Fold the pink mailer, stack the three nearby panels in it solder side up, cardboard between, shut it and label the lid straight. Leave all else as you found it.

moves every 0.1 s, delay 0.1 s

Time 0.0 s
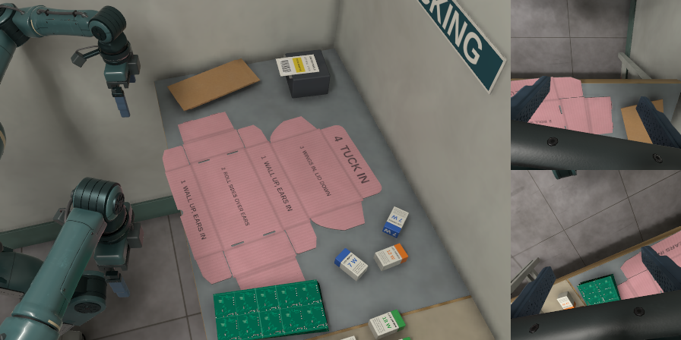C553 R431718356500600500496500600110e409666285 L412724474501600500496500600110e344689498

hold
B503500506
B509500520
B518500538
B525500553
B529500561
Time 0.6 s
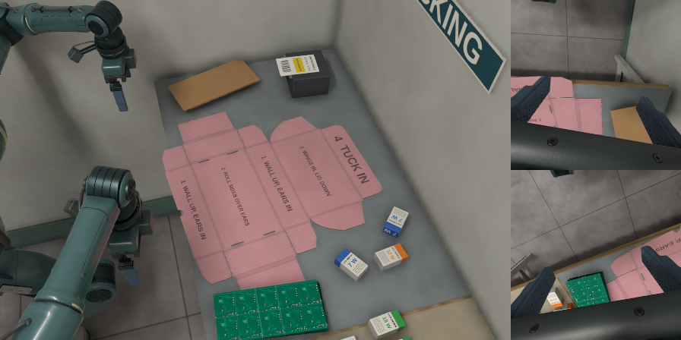C553 R436718364500600500489500599110e417666289 L408724480501600500488500599110e340689499

B528501560
B523501550
B515500534
B507500515
hold
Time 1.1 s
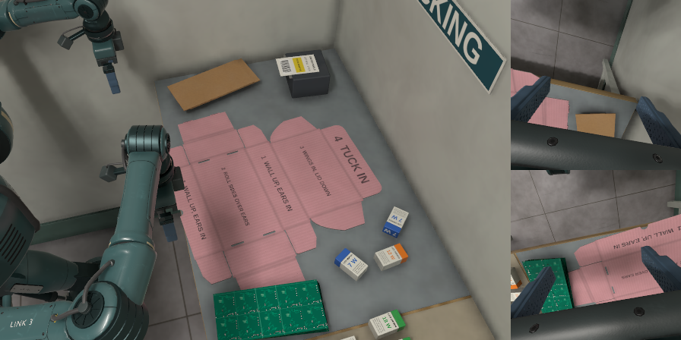C553 R447719384500600500471500596110e443666309 L399724494501600500471500596110e326689501

hold
hold
hold
hold
R505507498501500499460 L523512496500500498495e515491501
R510514497501499499460 L546525492501501497500e533482501
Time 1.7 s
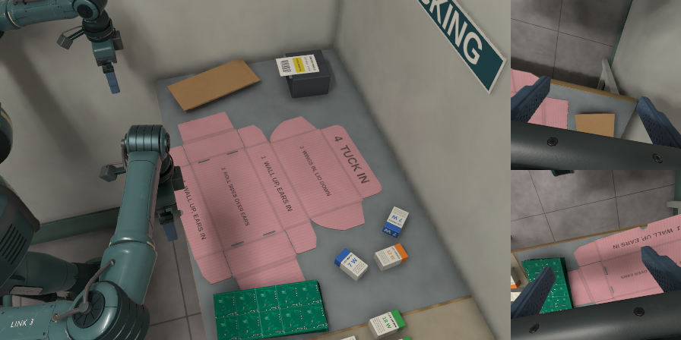C553 R446718384500600500472500596110e443666310 L399724494501600500471500596110e326689501

R514518496501499499460 L556532489501501497500e544483500
R514516496502499499460 L556531488501501496500
R512516496502499498462 L556530489501501495500
R512516495502499498500 L557530489501501495500
R512517496502499499500 L557531489501501495500
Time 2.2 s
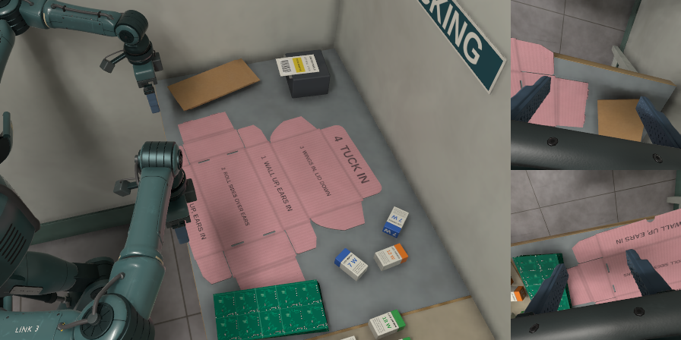C553 R453727382502600503470498595070e445671307 L426739489506600502472500596105e348681500

R513516496502499499500 L554531490501501495500
R513516496502499498500 L546533493501501496500e544506485
R513516496 L536536497501500497500e533509487
R512516496502499499500 L520537502e521512492
R512517496502499499500 L506535506
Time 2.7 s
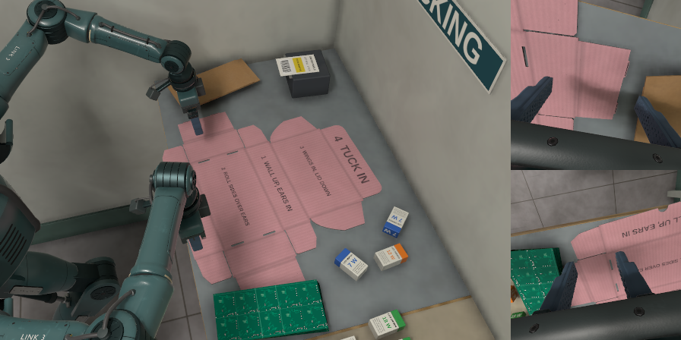C553 R459735380504600506468495595050e446676303 L451756485512599503473500596105e373683493

R512517496502499498500 L498523511
R513516496502499498500 L495511514
R513515496502499498500 L492503513500500499500
R512516496502499499500 L490501509
R512517496501499499500 L489500508
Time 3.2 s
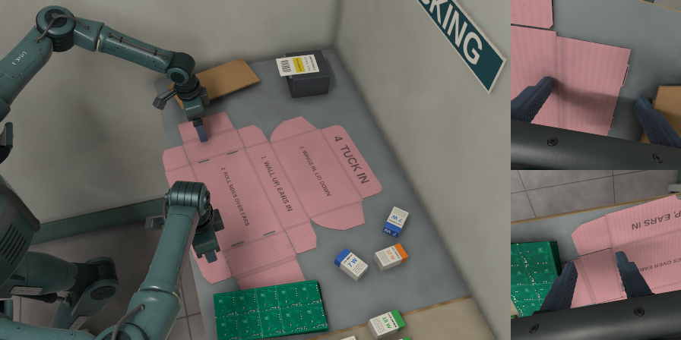C553 R466744378507599510467493594050e447682300 L451767490513599503473500596105e373688494

R512516496501499498500 L490500508
R512516496502499498500 L491499507
R511516497502499499500 L493498502
R508517498501499499500 L495497484499499500500
R505517499 L496495466498498499500
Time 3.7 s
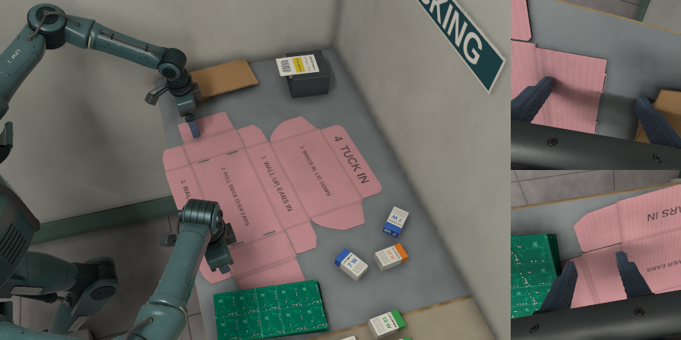C553 R472753376509599513465491593050e447687298 L446766494513599503473500596105e368688496

R503517499 L494494454497496499500e500493499
R501517500 L490495448496495499500e501490498
R500517501 L488495446495495499500
R500515501e501504503 L488495450495495499500
R500509501 L493497469
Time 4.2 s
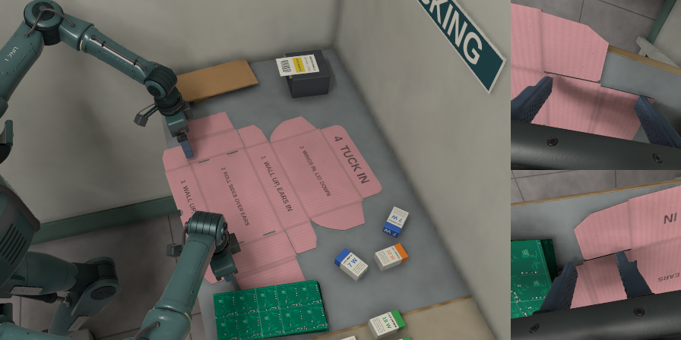C553 R474762376509599513464491593050e448692299 L442764470515599499467506594105e367685496

L497499489498499500500
L500501499
hold
R500501499501500500500 L501501500500500500500
R499506499 L501506500
